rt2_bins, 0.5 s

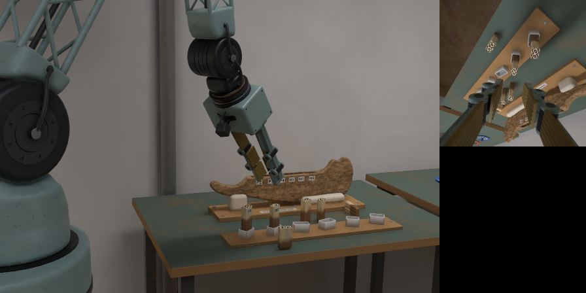R 593 383 177, 48 29 -83, -51 86 0, 40. Base. Camera 88 -853 516, 29 93 -20, 96 -30 1

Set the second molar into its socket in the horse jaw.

0 132 130 113 128 128 128 197 128 128 128
